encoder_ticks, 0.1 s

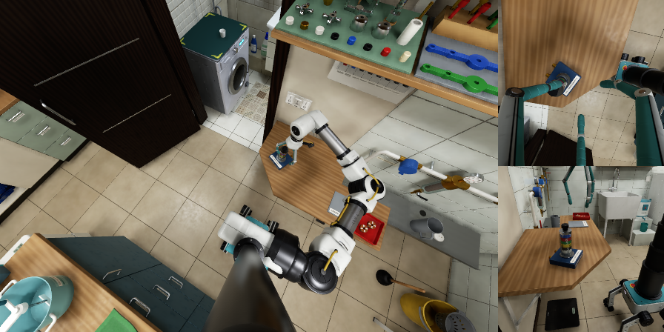R joints 80 20 -77 88 -100 99 86, 504 28 1051, 0 0 -100, -94 33 0, 90, tips 0 -52 200, 44 25 200, -44 26 200. Torso joints 464. Base. Camera 29 22 1963, 31 18 -93, 48 -88 0
2957,2277,1172,3050,905,3175,3021,90,0,-52,200,44,25,200,-44,26,200,464,0,0,2048

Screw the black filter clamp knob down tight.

done
